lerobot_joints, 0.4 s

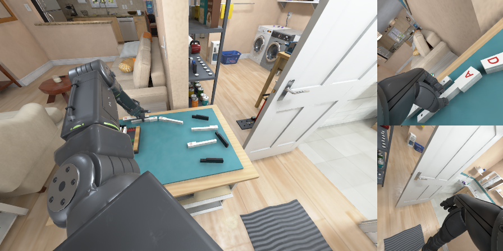R joints 162 31 -135 76 -54 76 -151, 516 -219 1413, 0 0 -100, 100 0 0, 81, tips 13 -10 103, 18 89 104, 3 90 105, -11 90 102, -24 88 86. L joints -60 115 -16 73 20 -8 145, 372 699 851, 0 1 -100, -58 -81 -1, 7, tips 13 -27 104, 17 -47 106, 3 -47 104, -10 -49 101, -24 -44 91. Torso joints 762. Base. Head 42 46. Camera 111 53 1433, 52 46 -72, 67 -74 0
{"right_j1.pos": 161.6, "right_j2.pos": 30.6, "right_j3.pos": -134.7, "right_j4.pos": 76.0, "right_j5.pos": -54.3, "right_j6.pos": 75.9, "right_j7.pos": -151.1, "right_grip.pos": 100, "right_thumb_x.pos": 12.5, "right_thumb_y.pos": -10.4, "right_thumb_z.pos": 103.3, "right_index_x.pos": 17.7, "right_index_y.pos": 89.0, "right_index_z.pos": 104.3, "right_middle_x.pos": 3.3, "right_middle_y.pos": 89.6, "right_middle_z.pos": 105.3, "right_ring_x.pos": -10.5, "right_ring_y.pos": 89.9, "right_ring_z.pos": 102.2, "right_little_x.pos": -23.7, "right_little_y.pos": 87.8, "right_little_z.pos": 85.8, "left_j1.pos": -59.6, "left_j2.pos": 115.4, "left_j3.pos": -16.3, "left_j4.pos": 73.0, "left_j5.pos": 20.2, "left_j6.pos": -7.7, "left_j7.pos": 144.6, "left_grip.pos": 9, "left_thumb_x.pos": 12.8, "left_thumb_y.pos": -26.9, "left_thumb_z.pos": 104.5, "left_index_x.pos": 17.2, "left_index_y.pos": -46.8, "left_index_z.pos": 106.1, "left_middle_x.pos": 3.3, "left_middle_y.pos": -47.0, "left_middle_z.pos": 103.8, "left_ring_x.pos": -10.3, "left_ring_y.pos": -49.3, "left_ring_z.pos": 101.4, "left_little_x.pos": -23.6, "left_little_y.pos": -44.0, "left_little_z.pos": 91.5, "t1.pos": 761.7, "forward.pos": 0.0, "left.pos": 0.0, "turn_left.pos": 0.0, "pan.pos": 41.9, "tilt.pos": 46.0}

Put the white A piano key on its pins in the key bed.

{"right_j1.pos": 161.6, "right_j2.pos": 30.5, "right_j3.pos": -134.7, "right_j4.pos": 75.9, "right_j5.pos": -54.3, "right_j6.pos": 75.9, "right_j7.pos": -151.1, "right_grip.pos": 100, "right_thumb_x.pos": 12.5, "right_thumb_y.pos": -10.3, "right_thumb_z.pos": 103.3, "right_index_x.pos": 17.8, "right_index_y.pos": 89.0, "right_index_z.pos": 104.3, "right_middle_x.pos": 3.3, "right_middle_y.pos": 89.6, "right_middle_z.pos": 105.3, "right_ring_x.pos": -10.6, "right_ring_y.pos": 89.9, "right_ring_z.pos": 102.2, "right_little_x.pos": -23.7, "right_little_y.pos": 87.8, "right_little_z.pos": 85.8, "left_j1.pos": -59.5, "left_j2.pos": 115.3, "left_j3.pos": -16.5, "left_j4.pos": 73.0, "left_j5.pos": 20.2, "left_j6.pos": -7.7, "left_j7.pos": 144.5, "left_grip.pos": 0, "left_thumb_x.pos": 14.5, "left_thumb_y.pos": -44.6, "left_thumb_z.pos": 98.4, "left_index_x.pos": 16.5, "left_index_y.pos": -34.7, "left_index_z.pos": 101.5, "left_middle_x.pos": 3.4, "left_middle_y.pos": -44.1, "left_middle_z.pos": 103.7, "left_ring_x.pos": -10.3, "left_ring_y.pos": -49.3, "left_ring_z.pos": 101.3, "left_little_x.pos": -23.5, "left_little_y.pos": -42.9, "left_little_z.pos": 91.5, "t1.pos": 761.5, "forward.pos": -0.1, "left.pos": 0.1, "turn_left.pos": 0.0, "pan.pos": 41.9, "tilt.pos": 45.9}
